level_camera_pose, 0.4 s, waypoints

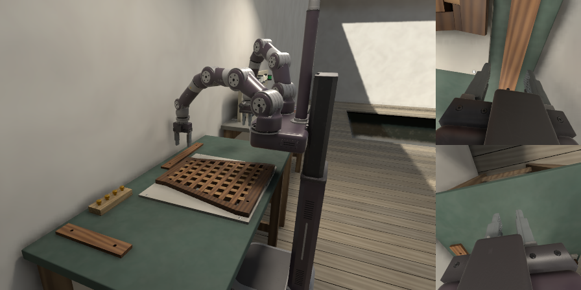R 194 435 1680, 0 100 0, 92 0 -39, 28. L -188 483 1399, 0 100 -1, -93 0 38, 63. Base. Camera 566, 0 33 94, 100 -1 0
R549609670500600500592500461028 L453621600500600499407500538063 B500500500

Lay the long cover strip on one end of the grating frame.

L453621599500600500407500538063 B515471499
